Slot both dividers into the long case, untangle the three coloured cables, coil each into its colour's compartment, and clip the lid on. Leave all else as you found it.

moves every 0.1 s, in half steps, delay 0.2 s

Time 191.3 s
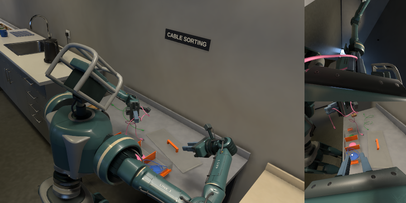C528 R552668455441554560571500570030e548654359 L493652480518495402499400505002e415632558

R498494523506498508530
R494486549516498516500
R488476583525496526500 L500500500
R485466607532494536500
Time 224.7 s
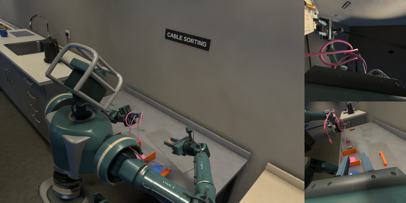C528 R535677475440537571576499565035e550655363 L496651495567452444463412531002e393662557

R561470433488492489500
R542478454492496494500
R522488476495498497500
hold
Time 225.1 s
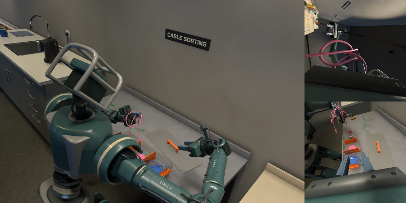C528 R549670458441551562572500569035e547649358 L496651495567452444463412531002e393662557

hold
R501500502
L502502499
L505514496501506502500
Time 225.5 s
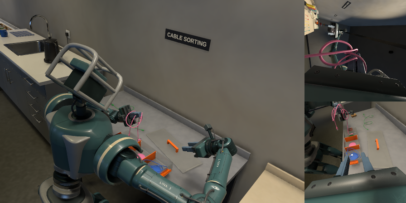C528 R552669455441554560571500570035e547649358 L496651495567452444463412531002e393662557

L508530494504512505500
L514546491509522508500e536484506
L518554487512528511500e550478507
R500500500 L518554487515530511500e555476506
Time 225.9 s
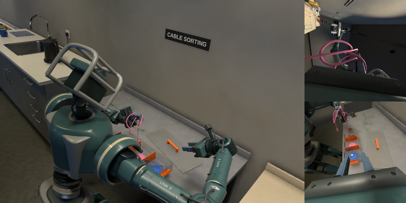C528 R552669455441554560571500570035e547649358 L497656494565454439467411531002e395662558

L515548490516532510500e556470505
L512542493519532510500
L512538493519532510500
L510536494519532510500
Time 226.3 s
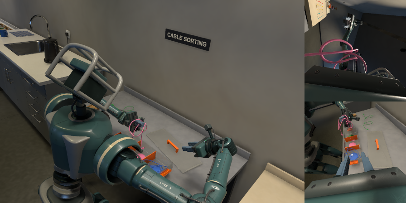C528 R552668455441554560571500570035e547649358 L501667491551467421481406527002e406657559

L512536495520532509500
L509540495520530509500
L508546494523528509500
L505554493529522510500e551474486
